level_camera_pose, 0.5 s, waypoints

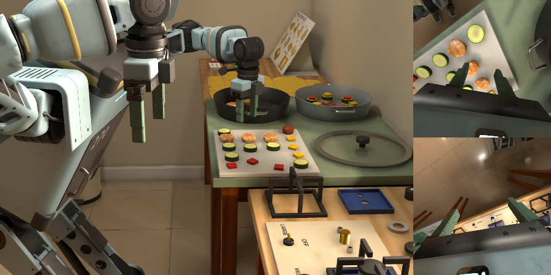R -101 318 883, 0 100 0, 19 0 98, 110. L 124 544 1580, 0 100 1, 66 0 75, 57. Base. Camera 629, 0 36 93, 100 0 0
R475580471500600500519500598110 L531636645500600501566500575057 B500500500

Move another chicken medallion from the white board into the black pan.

L532644635500600500566500575057
